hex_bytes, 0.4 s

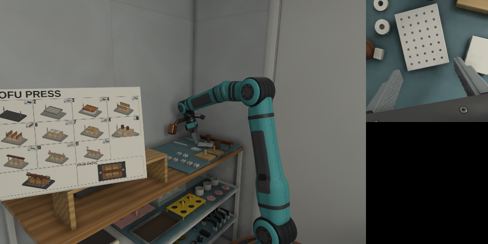R 96 442 1446, 33 94 -7, -22 0 -98, 78. Base. Camera 489, 0 22 98, 100 -1 0

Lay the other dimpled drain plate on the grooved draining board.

8038098A18008008004AE800800800
